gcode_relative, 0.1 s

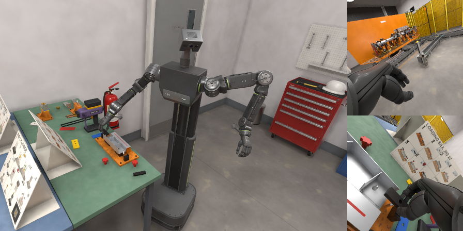R 306 -463 92, -3 -12 -99, 94 -33 1, 17, tips 13 23 104, 20 54 105, 5 53 105, -9 36 47, -18 35 43. L 188 481 223, 37 -16 -91, -76 -61 -20, 18, tips 12 -24 105, 17 -55 105, 3 -54 105, -10 -55 102, -23 -56 92. Base. Camera 1304 507 1009, -80 -35 -49, -44 89 10

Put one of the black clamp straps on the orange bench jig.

T1 G91 G1 X0.2 Y0.0 Z-2.4 A-0.2 B-0.1 C0.0 S2.6
T2 G91 G1 X0.0 Y0.0 Z0.0 A0.0 B0.0 C0.0 S18.4
